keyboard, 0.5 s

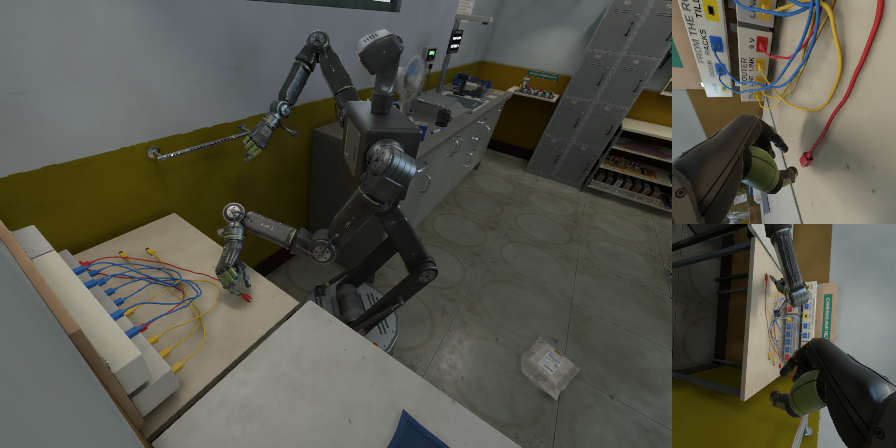R -296 516 1096, -68 73 -6, 10 1 -100, 13, tips 15 27 125, 15 67 125, 6 44 74, -10 40 66, -22 39 59. L -219 717 618, 57 73 -37, 54 1 84, 13, tips 15 -27 124, 15 -67 125, 6 -43 74, -10 -40 66, -22 -39 60. Base. Camera 763, 5 59 80, 100 -9 0

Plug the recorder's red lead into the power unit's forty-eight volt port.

R> x1 L> d6 f21 s3 e2 x1
